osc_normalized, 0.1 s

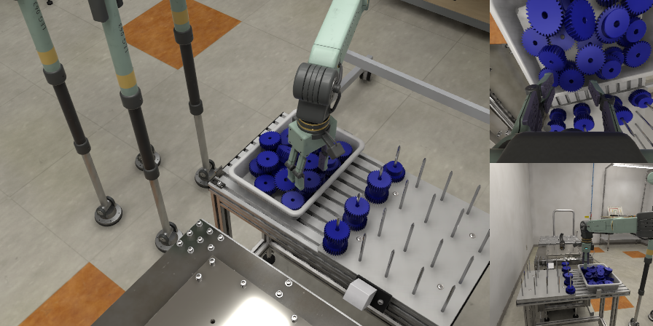R 610 -222 90, 0 0 -100, 53 85 0, 61. Base. Camera 834 -974 1016, -30 59 -75, 91 40 -4

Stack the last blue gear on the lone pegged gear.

[0.000, -0.001, -0.036, 0.000, 0.000, 0.000, -0.02, 0.000, 0.000, 0.000]
